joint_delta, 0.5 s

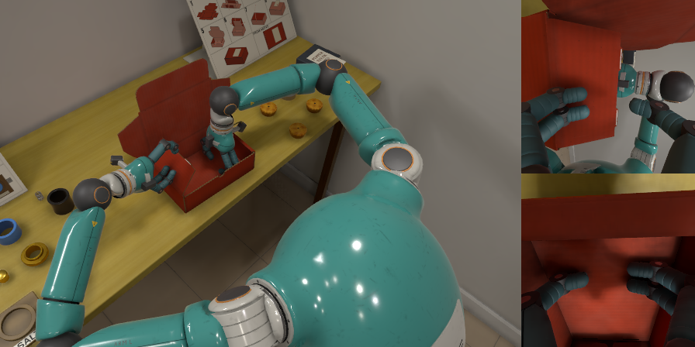R joints 113 53 -72 103 -86 85 76, 503 -57 2, 4 10 -99, -100 2 -4, 43, tips 0 -31 130, 12 28 128, -12 29 130. L joints 68 71 -23 114 -60 49 -42, 500 78 131, 15 -92 -37, -2 -37 93, 46, tips 0 33 130, 12 -31 131, -12 -29 130. Torso joints 365. Base. Camera -80 407 883, 42 -47 -78, -70 -71 5

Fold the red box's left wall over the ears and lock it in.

R484501488511475481505515t500499500i500514510m500513506 L473496505492504502470497t500498499i500504499m500501501 T499 B500500500
